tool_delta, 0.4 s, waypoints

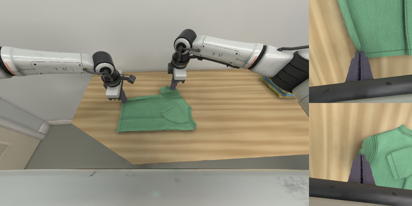R 104 418 414, 0 99 16, 1 16 -99, 2. L -169 456 354, 0 98 19, 0 19 -98, 3. Base. Head 0 54. Camera 1264, 0 81 59, 100 0 0

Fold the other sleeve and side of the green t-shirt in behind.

R500533485511500500501 L500509496511500500499 B500500500 E500500
